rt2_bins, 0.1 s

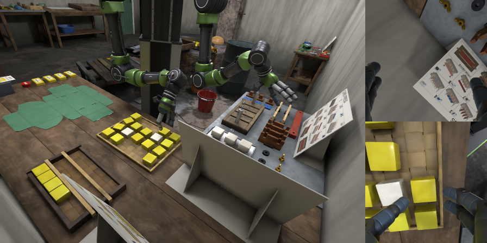R 343 45 77, 0 0 -100, -80 60 0, 49, tips 0 -34 145, 12 32 147, -12 33 147. L 416 548 287, 61 56 -56, -77 25 -59, 126, tips 0 75 145, 12 -74 147, -12 -74 147. Base. Camera 1061 21 622, -80 12 -58, 7 99 11

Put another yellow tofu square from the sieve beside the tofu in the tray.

0 128 128 122 128 128 128 153 128 128 128 128 128 128 128 128 128 128 128 128 128 128 128 0 128 128 128 128 128 128 128 128 128 128 128 128
